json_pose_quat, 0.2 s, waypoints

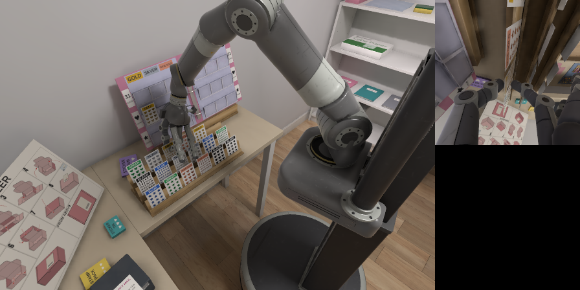R 602 174 887, 7 37 -93, -98 21 1, 13, tips 0 -19 176, 30 124 157, 0 17 179, -30 123 159. Base. Camera 8 639 1558, 44 -58 -68, -81 -59 -3
{"arm": {"position": [0.602, 0.174, 0.887], "rotation": [0.148, -0.617, 0.763, 0.123], "gripper": 0.013, "thumb": [0.000, -0.019, 0.176], "index": [0.030, 0.124, 0.157], "middle": [0.000, 0.017, 0.179], "ring": [-0.030, 0.123, 0.159]}, "base": [0.000, 0.000, 0.000]}

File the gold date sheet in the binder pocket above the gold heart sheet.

{"arm": {"position": [0.600, 0.175, 0.884], "rotation": [0.148, -0.617, 0.764, 0.122], "ring": [-0.030, 0.125, 0.157]}, "base": [0.000, 0.000, -0.001]}
